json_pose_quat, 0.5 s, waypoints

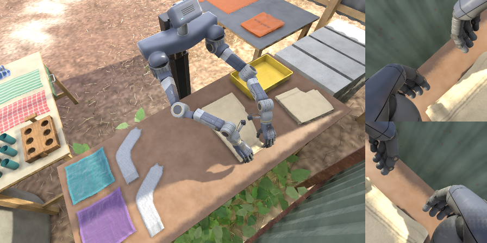R 739 -39 868, -1 10 -99, 97 25 1, 55, tips 15 12 124, 21 82 125, 4 81 125, -13 82 121, -28 84 109. L 734 98 870, -1 -11 -99, -97 23 -1, 54, tips 15 -12 124, 21 -81 125, 4 -81 125, -12 -82 122, -28 -84 109. Base. Camera 981 -501 1959, -50 21 -84, 52 85 -9
{"right": {"position": [0.739, -0.039, 0.868], "rotation": [0.038, -0.611, -0.790, -0.037], "gripper": 0.055, "thumb": [0.015, 0.012, 0.124], "index": [0.021, 0.082, 0.125], "middle": [0.004, 0.081, 0.125], "ring": [-0.013, 0.082, 0.121], "little": [-0.028, 0.084, 0.109]}, "left": {"position": [0.734, 0.098, 0.870], "rotation": [0.039, 0.620, -0.783, 0.040], "gripper": 0.054, "thumb": [0.015, -0.012, 0.124], "index": [0.021, -0.081, 0.125], "middle": [0.004, -0.081, 0.125], "ring": [-0.012, -0.082, 0.122], "little": [-0.028, -0.084, 0.109]}, "base": [0.000, 0.000, 0.000]}

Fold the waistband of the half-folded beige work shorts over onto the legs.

{"right": {"position": [0.745, -0.036, 0.821], "rotation": [0.054, -0.623, -0.779, -0.044], "index": [0.021, 0.081, 0.125]}, "left": {"position": [0.740, 0.097, 0.822], "rotation": [0.055, 0.634, -0.770, 0.047], "ring": [-0.013, -0.082, 0.122], "little": [-0.028, -0.083, 0.109]}}
